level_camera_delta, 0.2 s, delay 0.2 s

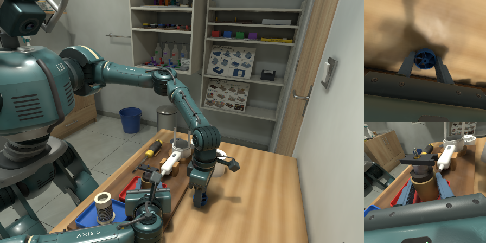R -83 441 501, -12 22 97, 99 0 12, 45. L 72 495 503, -1 100 0, -37 -1 -93, 44. Base. Camera 508, 1 43 90, 100 -3 0

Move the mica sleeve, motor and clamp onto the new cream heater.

R500500500500500500488 L500500500500500500513 B500500500
